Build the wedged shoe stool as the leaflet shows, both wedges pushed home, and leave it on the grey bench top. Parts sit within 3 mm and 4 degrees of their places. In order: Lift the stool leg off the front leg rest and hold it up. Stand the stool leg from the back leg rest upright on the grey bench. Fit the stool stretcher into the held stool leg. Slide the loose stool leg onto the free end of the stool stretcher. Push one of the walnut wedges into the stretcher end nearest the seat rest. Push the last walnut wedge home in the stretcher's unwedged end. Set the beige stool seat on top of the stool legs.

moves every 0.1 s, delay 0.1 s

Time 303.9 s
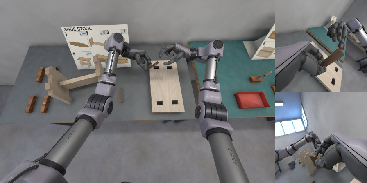C569 R536623344417537458445454570032t515523624i523570625m505570625r489540566l473538560e574613270 L516640343555546430432476431013t515470624i521442625m505443626r488457556l472460550e462617280

hold
R496501499498500501500t500504500i500497500m500497500
R493502498497499501500t500505500i500496500m500495500
R488505496496499501500t500505500i500496500
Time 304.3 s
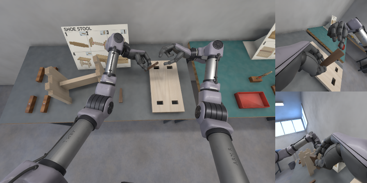C569 R536623344417536458445455570031t515524624i523570625m505570625r489540566l473538560e574613270 L516640343555546430432476431013t515470624i521442625m505443626r488457556l472460550e462618280

R486506494496499501500t500505500i500496500m500495500
R485507493t500504500i500496500m500495500
R486505493t500504500i500496500m500495500
R490504495t500504500i500495500m500495500
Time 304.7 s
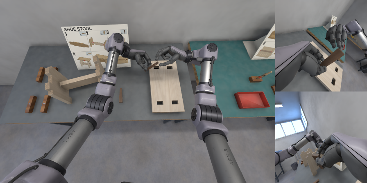C569 R530625342417533455445457572018t515530624i522564625m505563625r489540566l473538560e571617268 L516640343555546430432476431013t515470624i521442625m505443626r488457556l472460550e462618280

R493502496t500504500i500495500m500495500
R496501498t500504500i500495500m500495500
Rt500501500i500495500m500499500
R500501500499500500500t500499500i500495500m500501500
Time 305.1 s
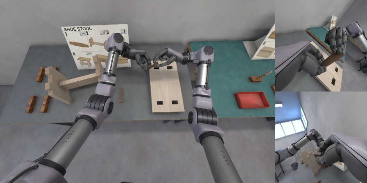C569 R527626340417533455445457572010t515534625i521559625m505558626r489540566l473538560e569621266 L516640343555546430432476431013t515470624i521442625m505443626r488457556l472460550e462618280

Rt501508498i500497499m500496498r500500499l500500499
Rt502520493i499493497m500490496r500500497l500500498
Rt503531487i499488494m500486493l500500497
Rt504531486i499485494m500485493r500500497
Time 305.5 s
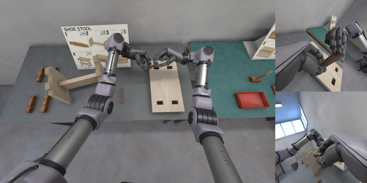C569 R527627340417533455445458572008t515534624i521557626m505557625r489540565l473538559e569621265 L516640343555546430432476431013t515470624i521442625m505443626r488457556l472460550e462618280

Ri499485493m500485492r500500497l500500498
Rr500500497l500500498 Lt502487496i500506498m500506497
Rr500500497l500500498 Lt501496499i500502499m500502499
Ri499485494r500500497l500500498 Lt500501500i500499500m500499500
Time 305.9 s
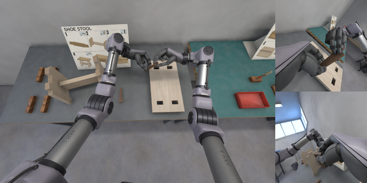C569 R527627340417533455445458572006t515536624i521557625m505557625r489540561l473538556e569621265 L516640343555546430432476431013t515470624i521442625m505443626r488457556l472460550e462618280

hold
Rr500501497l500501498 Li500499500m500499500
Lt500501500i500499500m500499500
Lt500503500i500497500m500497500
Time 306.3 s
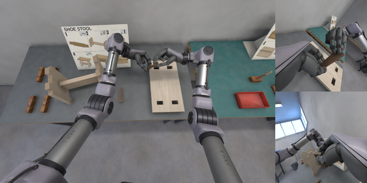C569 R527627340417533455445458572006t515536624i521557625m505557625r489540558l473538554e569621265 L516640343555546430432476431016t515472624i522440625m505442626r488457556l472460550e462618280

Rr500501499l500501498 L498498503t500507500i501492500m500492500r500501503l500501503
L495496506t500509500i501489500m500487499r500502506l501502505
L492493510t500506500i501491500r500503507l501502506
R500498501r500502499l500501499 L490490513t500502500r500501505l500501505
